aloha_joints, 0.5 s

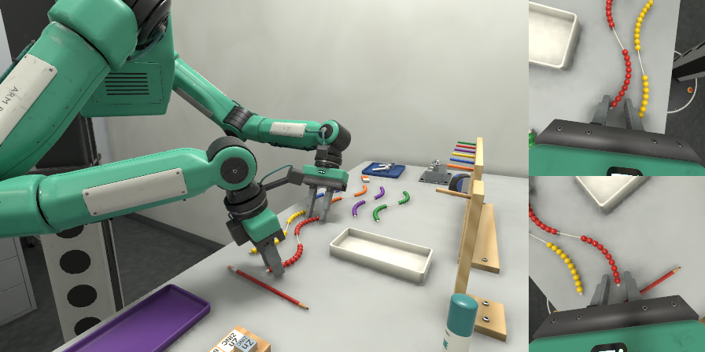R joints -41 15 26 136 -148 80 -10, 270 -404 18, 34 4 -94, 8 -100 -2, 27. L joints 48 -11 -71 63 -113 86 -78, 454 -230 16, -36 -26 -90, -59 81 1, 28. Torso joints 730. Camera 100 -850 313, 32 91 -27, 94 -33 -1
[0.835, -0.186, -1.244, 1.097, -1.971, 1.494, -1.370, 0.25, -0.718, 0.269, 0.445, 2.370, -2.576, 1.391, -0.175, 0.25, 0.730]

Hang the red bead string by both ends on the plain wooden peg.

[0.833, -0.187, -1.241, 1.093, -1.967, 1.488, -1.377, 0.00, -0.716, 0.268, 0.443, 2.367, -2.577, 1.390, -0.176, 0.00, 0.730]
